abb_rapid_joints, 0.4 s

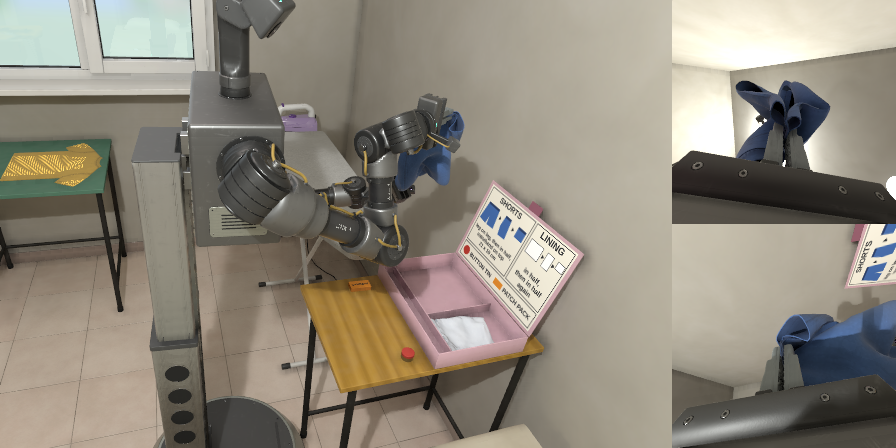R joints 51 -14 -31 134 72 -101 -145, 539 -14 683, 76 65 -4, -3 -2 -100, 4. L joints 16 7 -5 90 -44 49 -62, 533 107 481, 22 -58 78, -27 74 62, 5. Torso joints 945. Base. Camera 4 -1035 1049, 23 82 -53, 97 -22 9
T_ROB_R: MoveAbsJ [51.3,-13.6,-31.2,133.5,71.8,-101.0,-145.4], vmax, fine, tool0;
T_ROB_R: g_MoveTo 3.7;
T_ROB_L: MoveAbsJ [16.5,7.0,-5.4,89.7,-43.8,49.3,-62.0], vmax, fine, tool0;
T_ROB_L: g_MoveTo 5.5;
Set_torso [944.8];
Set_base [0.0,0.0,0.0];

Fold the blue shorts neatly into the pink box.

T_ROB_R: MoveAbsJ [46.4,-11.4,-34.1,135.5,71.5,-97.0,-144.4], vmax, fine, tool0;
T_ROB_R: g_MoveTo 3.2;
T_ROB_L: MoveAbsJ [16.0,15.0,-1.4,100.1,-46.4,36.4,-52.6], vmax, fine, tool0;
T_ROB_L: g_MoveTo 3.7;
